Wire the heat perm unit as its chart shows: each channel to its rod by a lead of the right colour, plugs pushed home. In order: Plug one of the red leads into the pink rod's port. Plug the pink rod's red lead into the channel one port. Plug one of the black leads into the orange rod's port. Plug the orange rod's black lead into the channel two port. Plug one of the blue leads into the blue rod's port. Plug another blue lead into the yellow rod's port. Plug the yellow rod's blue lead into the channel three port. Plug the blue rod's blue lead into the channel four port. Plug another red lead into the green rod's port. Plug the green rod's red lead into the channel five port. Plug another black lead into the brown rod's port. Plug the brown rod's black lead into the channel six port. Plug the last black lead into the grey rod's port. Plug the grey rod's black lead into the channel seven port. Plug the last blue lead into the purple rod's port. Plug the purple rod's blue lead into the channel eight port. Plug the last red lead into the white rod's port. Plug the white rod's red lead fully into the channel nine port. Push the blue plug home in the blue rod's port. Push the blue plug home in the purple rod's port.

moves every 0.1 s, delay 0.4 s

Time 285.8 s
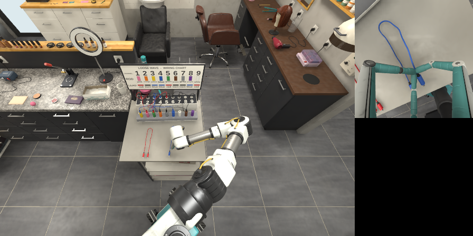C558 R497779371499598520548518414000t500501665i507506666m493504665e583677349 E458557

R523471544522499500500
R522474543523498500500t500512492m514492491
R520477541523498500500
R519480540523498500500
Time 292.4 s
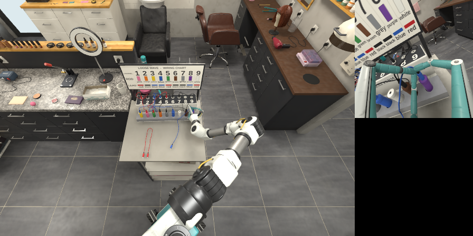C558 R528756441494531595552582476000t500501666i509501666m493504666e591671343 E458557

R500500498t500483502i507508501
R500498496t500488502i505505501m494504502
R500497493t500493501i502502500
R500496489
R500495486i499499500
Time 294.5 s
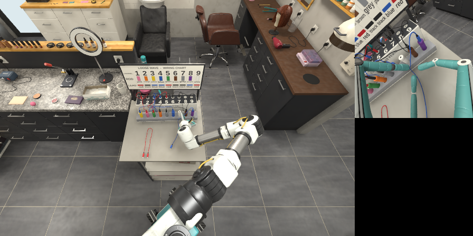C558 R511755407505567574535568436024t500481667i516509667m484510667e589670345 E458557

R469538469485509501500
R474534473487508500500
R482522481492506500500
hold
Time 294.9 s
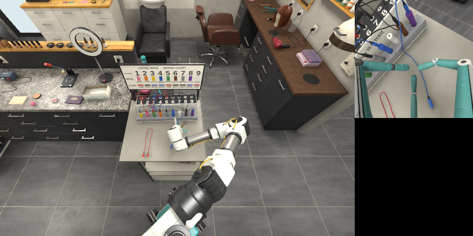C558 R499766393511583555524552418024t500481667i516509667m484510667e579683350 E458557

hold
hold
hold
R500499499
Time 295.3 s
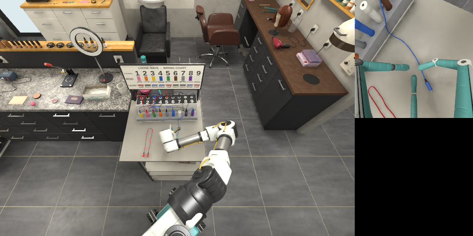C558 R491779383515590540515538409024t500481667i516509667m484510667e568695351 E458557

hold
R501500500
hold
hold
hold
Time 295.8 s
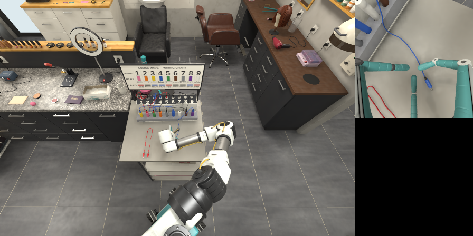C558 R490780382516591540514538408024t500481667i516509667m484510667e568695351 E458557

R498505493493500503500
R496511488487500505500
R495516484482500507500
R495517483481500508500
R496517483480501508500
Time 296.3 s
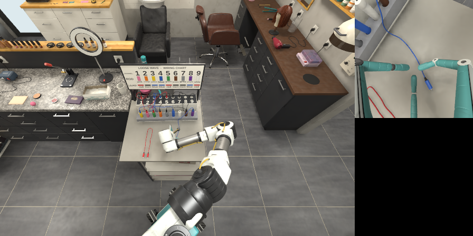C558 R490780383516591540514538408024t500481667i516509667m484509667e568695351 E458557

R496517484481501508500
R496517487484500507500
R497517490489500505500t500503500i498499500m502499500
R498515494493500503500t500505500i496498500m504498500
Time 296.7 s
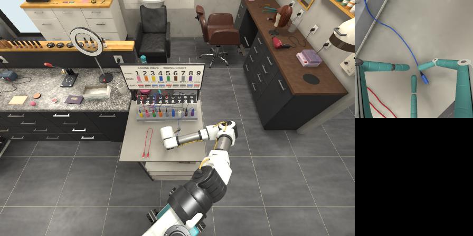C558 R489786378509597523512522403024t500481667i516509667m484509667e570693351 E458557

R499512496496500502500t500505500i496498500m504498500
R500507498t500505500i496498500m504497500
R500503498t500505500i496497500m504497500
Rt500505500i500500501m499500500
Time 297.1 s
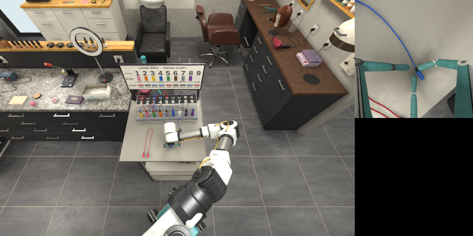C558 R487792372501600504511504401023t500482667i515509667m484509667e571692351 E458557

Rt500504501i501501500
Rt500504501
R500500498t500504500m500501500
Rt500504501
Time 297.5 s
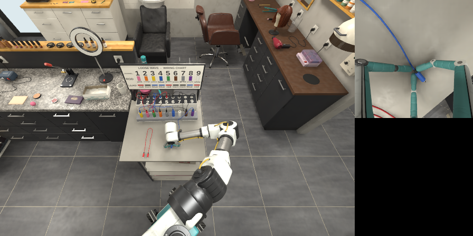C558 R486796371500600500511500401011t500489667i511506668m489506667e571693351 E458557

Rt500504501
Rt500504501
Rt500500499i498499499m501499500
Rt500502498i495497497m505497498
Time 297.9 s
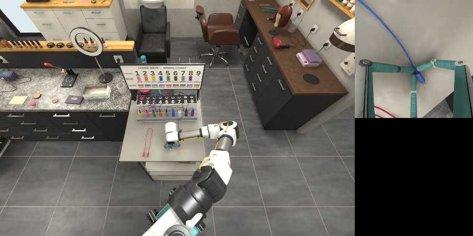C558 R486796371500600500511500401010t500495667i512507668m487507667e571693351 E458557

R500498498t500505496i491494495m508495496
R500487499t500509494i487492493m512493493
R502474502502500500500t500506496i491494495m507496496
R509464510507498500500t500505498i494495497m504498498
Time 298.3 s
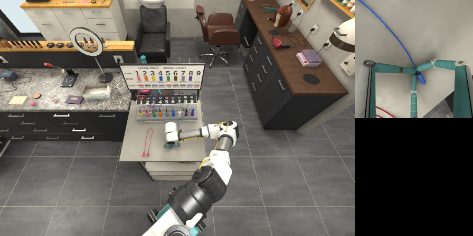C558 R486796371500600500511500401007t500499667i512508668m488507667e571693351 E458557

R517460518512497500500t500507497i492494496m506497497
R525460526517495500500t500508496i490493495m507496496
R529459531520495500500t500509495i489493494m509495495
R531459534521494500500
